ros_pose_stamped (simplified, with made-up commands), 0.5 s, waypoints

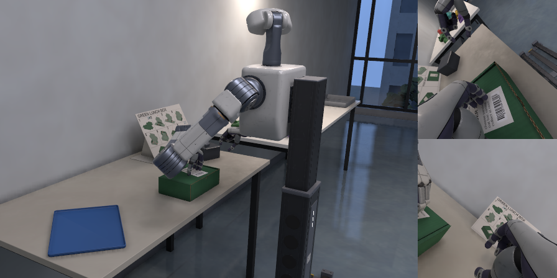R 363 -250 941, 49 9 -87, 86 14 50, 23, tips 15 21 125, 15 73 125, 6 44 74, -10 40 66, -22 39 60. L 394 -4 874, 9 5 -99, -3 100 5, 77, tips 15 -1 124, 18 -94 125, 4 -92 125, -12 -92 122, -28 -94 107. Base. Camera -541 1512 1509, 48 -84 -26, -86 -50 3
right_pose: {position: {x: 0.3632, y: -0.2497, z: 0.9412}, orientation: {x: 0.624, y: 0.738, z: 0.197, w: 0.164}}
right_gripper: {position: 0.0227}
right_thumb: {thumb_x: 0.0149, thumb_y: 0.0206, thumb_z: 0.1246}
right_index: {index_x: 0.0153, index_y: 0.0729, index_z: 0.1253}
right_middle: {middle_x: 0.0064, middle_y: 0.0437, middle_z: 0.0742}
right_ring: {ring_x: -0.0102, ring_y: 0.0404, ring_z: 0.0662}
right_little: {little_x: -0.0218, little_y: 0.0387, little_z: 0.0597}
left_pose: {position: {x: 0.3936, y: -0.0043, z: 0.8744}, orientation: {x: -0.015, y: 0.998, z: 0.024, w: 0.047}}
left_gripper: {position: 0.0767}
left_thumb: {thumb_x: 0.0147, thumb_y: -0.0014, thumb_z: 0.1241}
left_index: {index_x: 0.0184, index_y: -0.0944, index_z: 0.1248}
left_middle: {middle_x: 0.0035, middle_y: -0.0918, middle_z: 0.1252}
left_ring: {ring_x: -0.0123, ring_y: -0.0922, ring_z: 0.1216}
left_little: {little_x: -0.0277, little_y: -0.0936, little_z: 0.1075}
base: {forward: 0.0000, left: 0.0000, turn_left: 0.000}

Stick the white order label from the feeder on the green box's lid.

right_pose: {position: {x: 0.3635, y: -0.2497, z: 0.9412}, orientation: {x: 0.624, y: 0.738, z: 0.197, w: 0.164}}
right_gripper: {position: 0.0230}
right_thumb: {thumb_x: 0.0147, thumb_y: 0.0200, thumb_z: 0.1247}
right_index: {index_x: 0.0151, index_y: 0.0723, index_z: 0.1253}
right_middle: {middle_x: 0.0063, middle_y: 0.0440, middle_z: 0.0740}
right_ring: {ring_x: -0.0102, ring_y: 0.0404, ring_z: 0.0659}
right_little: {little_x: -0.0215, little_y: 0.0387, little_z: 0.0597}
left_pose: {position: {x: 0.3497, y: 0.0081, z: 0.8901}, orientation: {x: -0.014, y: 0.998, z: 0.035, w: 0.042}}
left_gripper: {position: 0.0747}
left_thumb: {thumb_x: 0.0147, thumb_y: -0.0014, thumb_z: 0.1242}
left_index: {index_x: 0.0229, index_y: -0.0899, index_z: 0.1259}
left_middle: {middle_x: 0.0039, middle_y: -0.0921, middle_z: 0.1255}
left_ring: {ring_x: -0.0123, ring_y: -0.0923, ring_z: 0.1216}
